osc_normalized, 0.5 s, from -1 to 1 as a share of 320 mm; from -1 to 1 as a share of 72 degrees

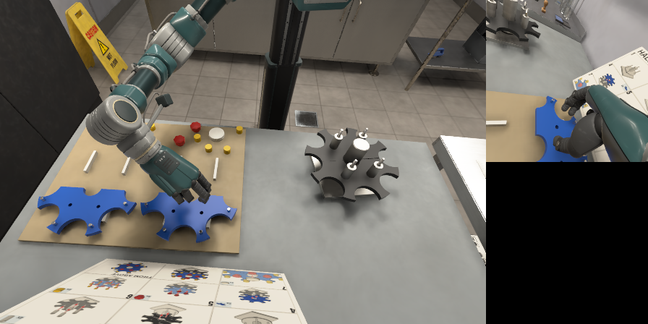R 515 -406 115, -2 14 -99, 67 74 9, 44, tips 15 17 125, 24 76 125, 6 76 125, -10 40 66, -21 39 60. Base. Camera 808 -357 611, -58 13 -81, 17 98 4

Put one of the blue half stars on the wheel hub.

[0.045, -0.192, -0.098, 0.014, 0.003, -0.093, 0.07, 0.000, 0.000, 0.000, 0.000, 0.000, 0.000, 0.000, 0.000, 0.000, 0.000, 0.000, 0.000, 0.000, 0.000, 0.000, 0.000, 0.000, 0.000]
